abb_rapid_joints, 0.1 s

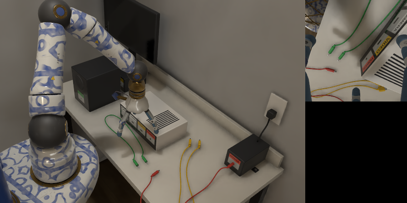R joints -43 36 -63 127 48 44 -36, 414 -56 129, 2 0 -100, 96 -28 2, 142, tips 0 -82 147, 71 41 147, -71 41 147. Torso joints 528. Base. Camera -365 -647 1000, 66 44 -61, 59 -81 4
MoveAbsJ [-43.1,35.8,-62.5,127.3,48.2,44.4,-36.1], vmax, fine, tool0;
g_MoveTo 142.1;
Set_thumb [0.0,-81.6,146.7];
Set_index [70.6,41.0,146.9];
Set_middle [-70.6,40.6,146.6];
Set_torso [527.9];
Set_base [0.0,0.0,0.0];

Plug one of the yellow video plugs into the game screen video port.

MoveAbsJ [-49.2,37.5,-60.0,128.9,51.6,43.0,-30.8], vmax, fine, tool0;
Set_thumb [0.0,-81.5,146.7];
Set_index [70.8,41.2,146.7];
Set_middle [-70.8,41.4,146.5];
